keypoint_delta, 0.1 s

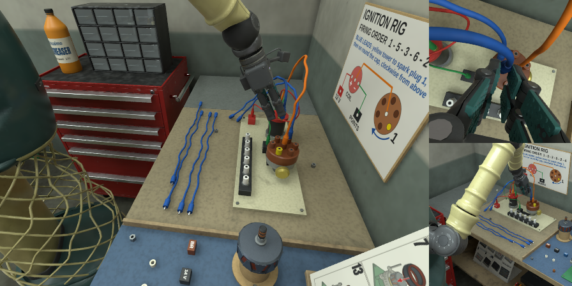R 167 311 551, 47 88 -7, -15 -1 -99, 13. Base. Camera 520, -1 61 79, 100 1 0

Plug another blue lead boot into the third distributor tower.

R500509500497501488501501513
